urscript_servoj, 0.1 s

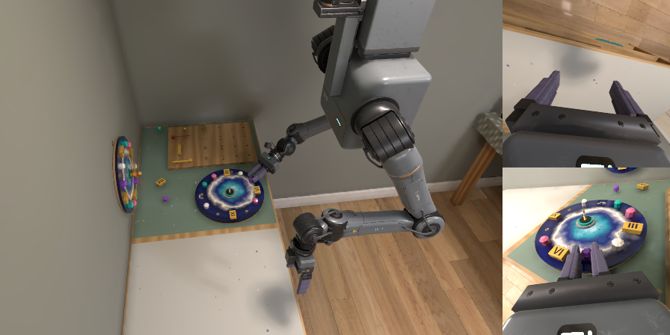R joints -32 -1 22 86 -52 10 159, 294 -214 40, 80 49 -34, 52 -85 0, 21. L joints -37 10 6 135 11 -93 -6, 246 348 171, 9 18 -98, -7 98 18, 94. Torso joints 775. Base. Camera 499 887 1233, -12 -69 -71, -99 15 3
servoj([-0.5665, -0.0150, 0.3809, 1.4933, -0.9122, 0.1831, 2.7743]) # right
rq_move(197) # right
servoj([-0.6392, 0.1730, 0.1003, 2.3486, 0.1970, -1.6303, -0.0984]) # left
rq_move(0) # left
set_torso([0.775])
set_base([0.000, 0.000, 0.0000])

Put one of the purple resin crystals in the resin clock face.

servoj([-0.5638, -0.0153, 0.3791, 1.4867, -0.9082, 0.1787, 2.7727]) # right
rq_move(255) # right
servoj([-0.6390, 0.1725, 0.1018, 2.3498, 0.1972, -1.6316, -0.1000]) # left
set_base([0.000, 0.000, 0.0001])
